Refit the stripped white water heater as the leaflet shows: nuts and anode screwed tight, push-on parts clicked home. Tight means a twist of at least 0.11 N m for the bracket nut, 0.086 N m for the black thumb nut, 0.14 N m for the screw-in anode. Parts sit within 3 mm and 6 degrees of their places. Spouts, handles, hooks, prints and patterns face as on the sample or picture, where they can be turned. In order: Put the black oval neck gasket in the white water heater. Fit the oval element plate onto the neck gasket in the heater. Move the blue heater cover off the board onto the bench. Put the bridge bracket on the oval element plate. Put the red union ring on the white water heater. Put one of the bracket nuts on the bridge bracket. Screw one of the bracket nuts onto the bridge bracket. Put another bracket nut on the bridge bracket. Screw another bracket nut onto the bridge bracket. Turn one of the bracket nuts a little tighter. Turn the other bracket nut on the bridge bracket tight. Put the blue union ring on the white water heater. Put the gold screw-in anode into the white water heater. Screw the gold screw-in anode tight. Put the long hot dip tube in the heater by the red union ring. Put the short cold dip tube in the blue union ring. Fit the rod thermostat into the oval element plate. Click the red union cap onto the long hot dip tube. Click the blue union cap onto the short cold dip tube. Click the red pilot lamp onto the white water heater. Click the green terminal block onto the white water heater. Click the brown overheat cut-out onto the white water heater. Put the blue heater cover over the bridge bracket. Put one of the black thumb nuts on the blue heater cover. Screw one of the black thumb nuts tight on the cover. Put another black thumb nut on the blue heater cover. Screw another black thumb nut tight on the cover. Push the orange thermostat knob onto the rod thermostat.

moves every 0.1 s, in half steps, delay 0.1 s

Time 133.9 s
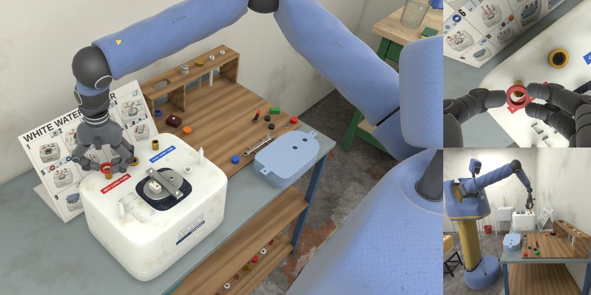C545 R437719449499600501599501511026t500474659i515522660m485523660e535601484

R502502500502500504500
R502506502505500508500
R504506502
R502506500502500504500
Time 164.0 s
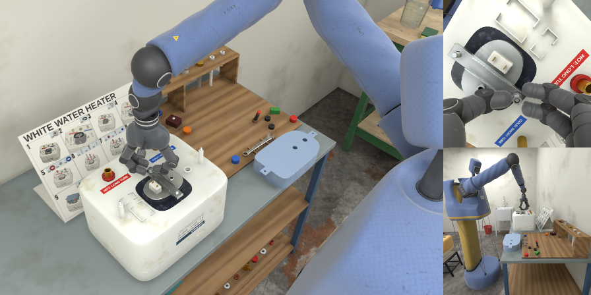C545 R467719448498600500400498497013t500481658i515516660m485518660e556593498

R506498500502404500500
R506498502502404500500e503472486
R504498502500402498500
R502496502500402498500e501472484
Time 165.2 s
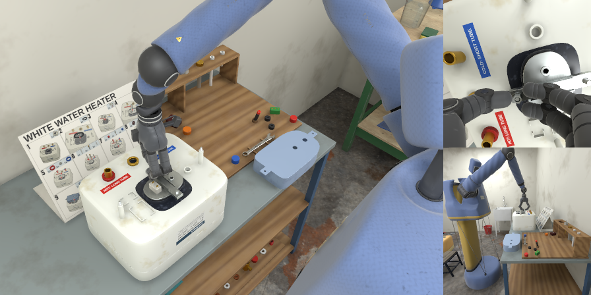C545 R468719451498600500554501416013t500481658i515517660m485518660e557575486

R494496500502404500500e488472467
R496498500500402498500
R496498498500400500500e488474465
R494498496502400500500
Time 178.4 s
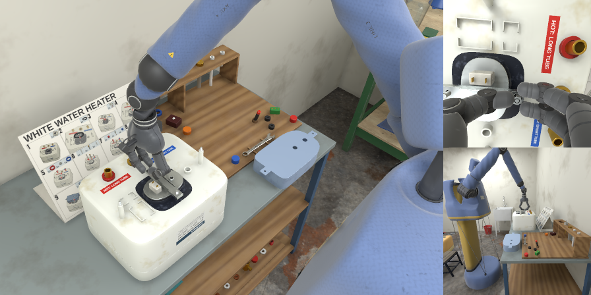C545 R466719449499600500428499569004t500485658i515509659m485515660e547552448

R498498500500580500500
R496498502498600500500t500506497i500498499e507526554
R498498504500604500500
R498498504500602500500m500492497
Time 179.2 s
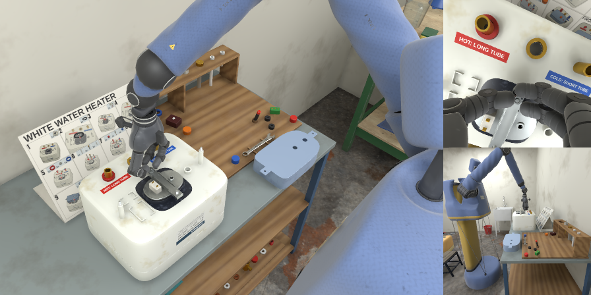C545 R465719451499600500551501586002t500486659i515506658m485515661e551561466

R504498500500602500500e509534544
R506498500500604500500
R506498498500602500500e509534542
R506498498500600500500
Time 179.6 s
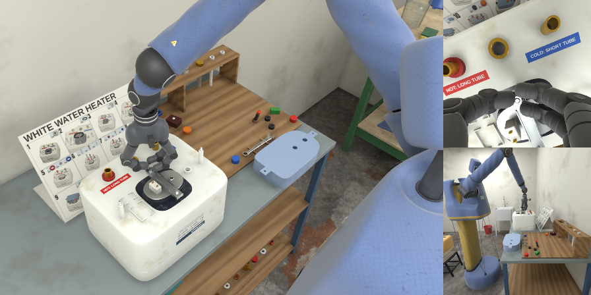C545 R466719452499600500597501526002t500486659i515506658m485515661e554567476

R506498496500598500500e506532536
R506498496498598500500
R504498494500598500500e506534532
R504498494500598500500
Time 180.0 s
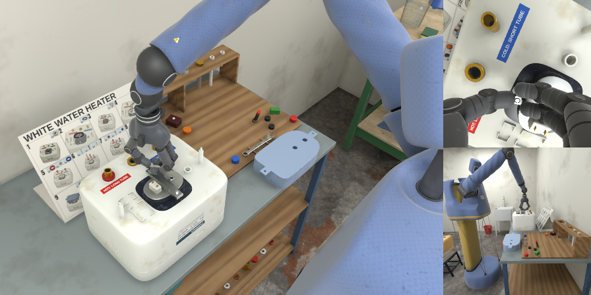C545 R468719452499600500589501454002t500486659i515506658m485515661e556574484

R503498492500598500500e504532528
R503498492500598500500e502532526
R501498490500598500500e502534526
R501498490500600500500e502536526
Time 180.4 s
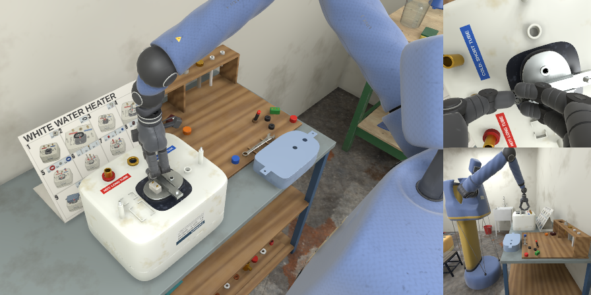C545 R468719451499600500535501406002t500486659i515506658m485515661e557580490

R499498490500600500500e500534524
R497498490500598500500e497534522
R497498490500598500500e497534520
R495498490500598500500e499534520
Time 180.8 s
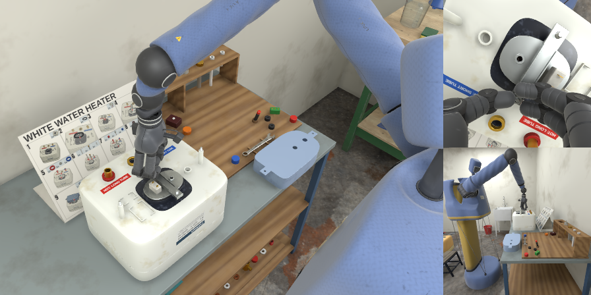C545 R469719450499600501462500407002t500486659i515506658m485515661e557587495

R495498490498598500500e499534518
R493498492500598502500e497534516
R493498492500598500500e495534514
R493498492500600500500e495534514
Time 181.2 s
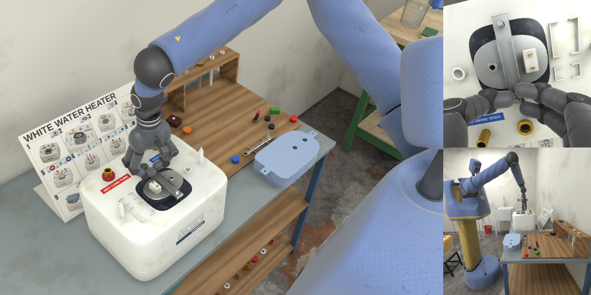C545 R468719449499600501410499457002t500486659i515506658m485515661e557594498

R492498495498600500500t500506497i500499500m500492495e495534514
R492498497500598500500e497532514
R494498496500590500500t500504498m500495497e497530512
R496498498500566500500t500501499i500501500m500499499
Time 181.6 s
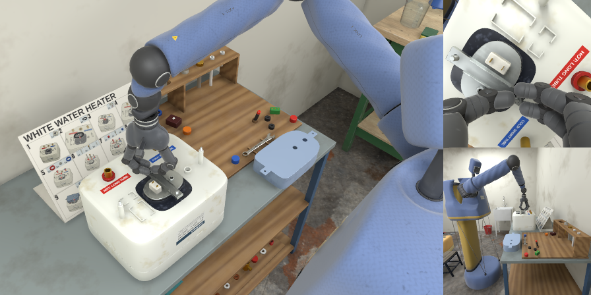C545 R467719448499600500404499529001t500486659i515505658m485514661e556600501

R496498498500540500500t500499500i500502500m500501500
R498498498500518502500t500497500i500503500m500503500
Rt500496500i500504500m500505500
R502496496500500500500i500507500
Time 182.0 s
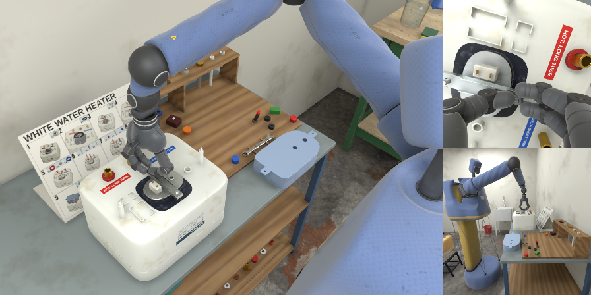C545 R466719449498600500415498553005t500484659i515507658m485516661e556603502

Ri500508502m500501500
R500498496i500507502
R500498498502484500500
R504496496502446500500m500499499e502484494
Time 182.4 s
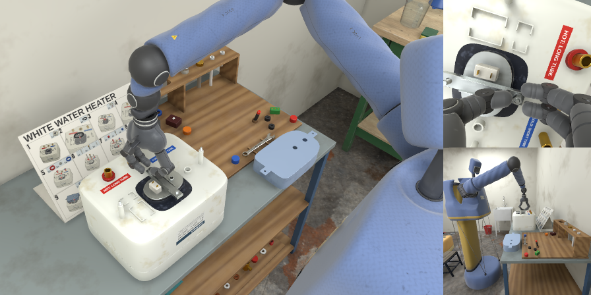C545 R466719448498600500414499552013t500482659i515515659m485518661e556603502

R506494496502414500500
R508494495500402500500e503474490
R506496498500400500500i500501501e503470488
R504498500502400500500
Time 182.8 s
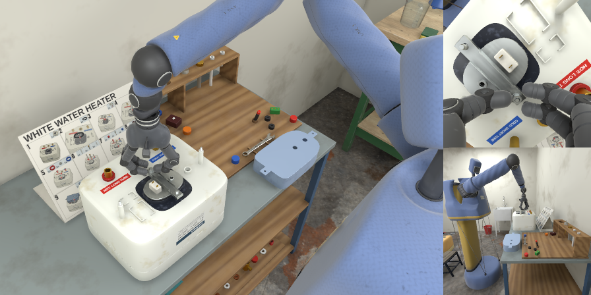C545 R467719448498600500402498482013t500481659i515516660m485517660e557596499

R504498500502402500500
R506498500500404498500e503476488
R504498502500404498500
R502496502502404500500e503472486
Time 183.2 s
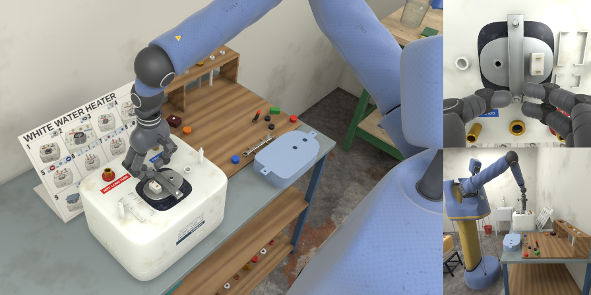C545 R468719449499600500438499421013t500481659i515517660m485517660e557590497

R502498502502404500500
R502496502500404500500e501472484
R500498504500404500500
R498496504502404500500e497474480
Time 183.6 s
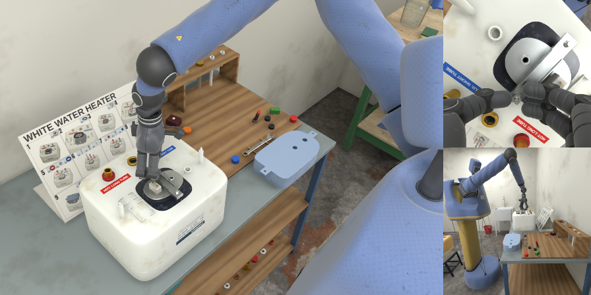C545 R469719450499600500497500400013t500481659i515517660m485517660e558585494

R498498502502404500500
R496498502500402500500e494472476
R496498500500400500500
R496498500502400500500
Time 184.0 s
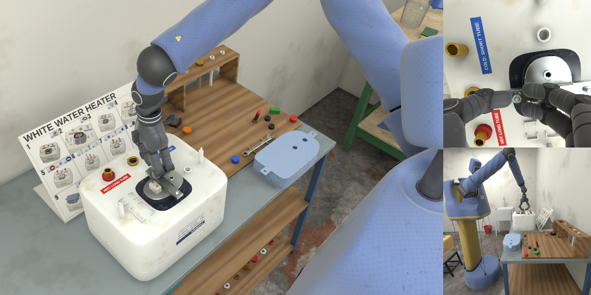C545 R468719451499600500564501424013t500481659i515517660m485517660e557579489

R496498500502400500500e492472470
R494498498500400500500
R494496498500400500500e490472467
R494498498500410500500t500505500i500495500m500495500
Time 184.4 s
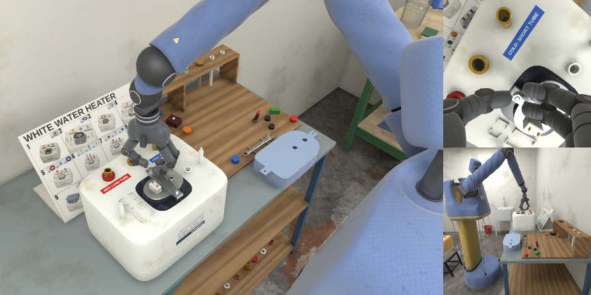C545 R467719452499600500600501498013t500481659i515517660m485517660e555570480

R496500496502436500500
R498502496502466500500t500505500i500495500m500495500e494510504
R500500496500486500500t500504500i500495500m500495500
Rt500499500i500495500m500495500
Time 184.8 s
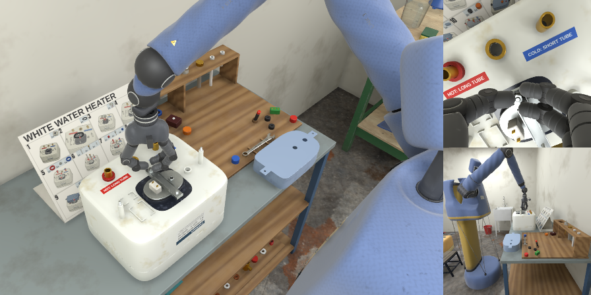C545 R466719451499600500596501529003t500486659i515511660m485512660e554570479

Rm500499500
Rt500502498i500499499
R500500498500514502500t500505497i500499498m500498498
R502500498500550502500t500507496i500498497m500496498
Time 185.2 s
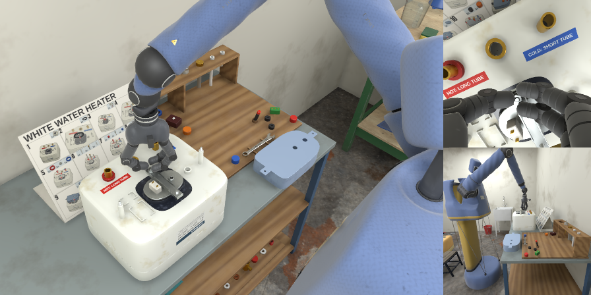C545 R466719452499600500596501528001t500485659i515508660m485511660e554570479

R506498498500584500500e506530532
R506498500500598500500t500507497i500498499
R508498497500600500500i500498500m500498499e506534534
R506498494498600500500i500498500m500498499e504534530
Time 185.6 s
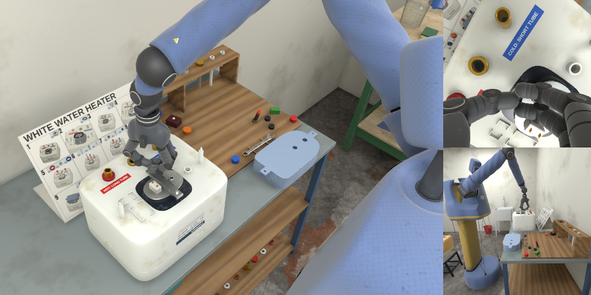C545 R467719452498600500595502468000t500492656i515506658m485507658e556575485

R505498492498598500500t500502500i500497500m500498500
R503498492500598500500m500498500
R501498492500600500500t500503499m500498500e500534524
R501500492500600498500t500501500i500499500m500499500e497532520
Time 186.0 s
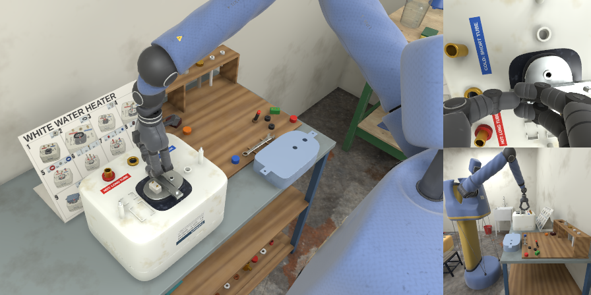C545 R468719451498600500548501413000t500492657i515505659m485506658e558582491

R501498492500600498500t500500501e497534520
R501498490500600500500t500502499i500498499m500498499e499536520
R499500490500598500500t500504498i500497499m500497499e499534520
R499500492500598500500e495536518
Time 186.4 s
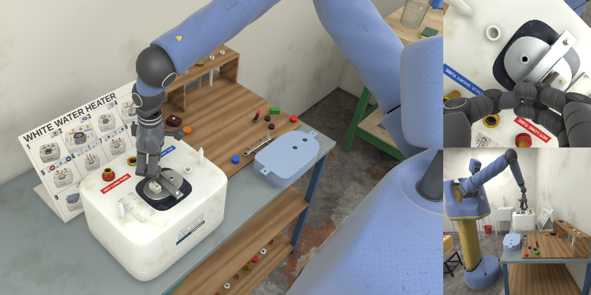C545 R469719450499600500467500406000t500493657i515505659m485506658e558590496

R495498490500600500500e495534518
R495500490498600500500m500497499e497534516
R495498492500598500500e497532514
R496498494500600500500e495534514
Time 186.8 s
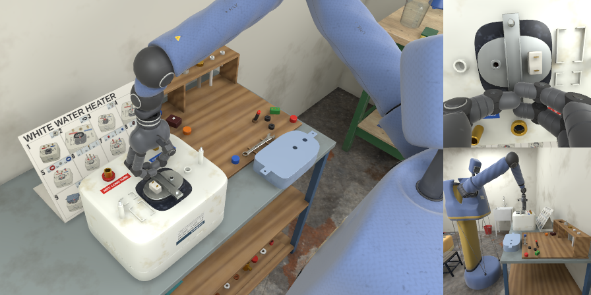C545 R468719449499600500416499445000t500493657i515505659m485505658e557595499

R494498494500600500500
R494498496500600500500t500503499m500498499e495534512
R494500498500600500500
R496498498500584500500t500501499i500499499m500499500e498516506
